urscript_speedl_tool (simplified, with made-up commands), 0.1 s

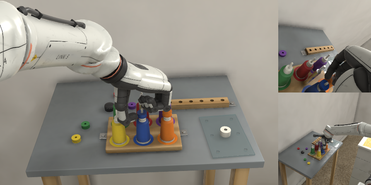R -14 534 688, 3 100 2, 80 -3 60, 18, tips 24 39 154, 24 94 156, 9 62 104, -14 58 89, -31 56 83. Camera 627, -3 55 83, 100 5 0

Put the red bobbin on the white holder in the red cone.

speedl(in_tool([0.001, 0.003, -0.079, 0.00, 0.00, 0.00]), a=5)
rq_move(223)
set_thumb([0.000, 0.000, 0.000])
set_index([0.000, 0.000, 0.000])
set_middle([0.000, 0.000, 0.000])
set_ring([0.000, 0.001, 0.016])
set_little([0.000, 0.000, 0.000])
